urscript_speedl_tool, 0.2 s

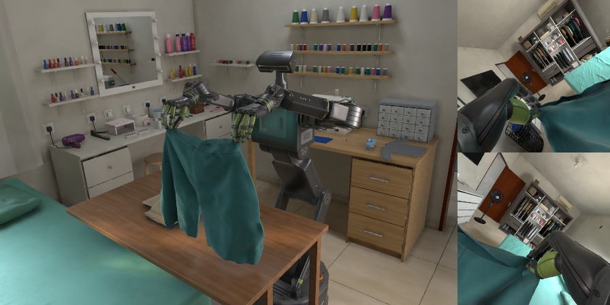R -233 352 1286, -35 82 -45, -51 -57 -65, 1, tips 17 36 124, 23 52 126, 4 54 124, -12 44 120, -27 49 110. L 7 349 1095, -36 82 -44, 51 57 65, 0, tips 16 -37 125, 22 -50 125, 8 -50 127, -13 -47 121, -28 -49 109. Base. Camera 1644, -2 34 94, 100 5 0

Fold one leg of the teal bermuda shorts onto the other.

speedl(in_tool([0.015, 0.067, 0.081, -0.20, 0.05, -0.07]), a=5) # right
rq_move(255) # right
set_thumb([0.000, 0.000, 0.000]) # right
set_index([0.000, 0.000, 0.000]) # right
set_middle([0.000, 0.000, 0.000]) # right
set_ring([0.000, 0.000, 0.000]) # right
set_little([0.000, 0.000, 0.000]) # right
speedl(in_tool([-0.024, -0.074, 0.056, 0.18, 0.01, 0.00]), a=5) # left
rq_move(255) # left
set_thumb([0.000, 0.000, 0.000]) # left
set_index([0.000, 0.000, 0.000]) # left
set_middle([0.000, 0.000, 0.000]) # left
set_ring([0.000, 0.000, 0.000]) # left
set_little([0.000, 0.000, 0.000]) # left
set_base([0.000, 0.000, 0.00])
